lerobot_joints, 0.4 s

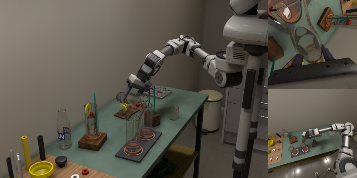R joints 40 101 -82 130 -103 72 -52, 657 229 1016, 42 30 -86, 44 76 48, 56. Torso joints 652. Base. Camera -78 1536 1701, 44 -81 -39, -88 -47 -1
{"j1.pos": 39.9, "j2.pos": 100.7, "j3.pos": -81.9, "j4.pos": 130.0, "j5.pos": -103.1, "j6.pos": 72.0, "j7.pos": -51.8, "grip.pos": 51, "t1.pos": 651.7, "forward.pos": 0.0, "left.pos": 0.0, "turn_left.pos": 0.0}

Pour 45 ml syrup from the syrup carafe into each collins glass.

{"j1.pos": 38.7, "j2.pos": 105.2, "j3.pos": -82.4, "j4.pos": 133.8, "j5.pos": -111.2, "j6.pos": 74.7, "j7.pos": -47.2, "grip.pos": 42, "t1.pos": 651.9, "forward.pos": 0.0, "left.pos": 0.1, "turn_left.pos": 0.0}
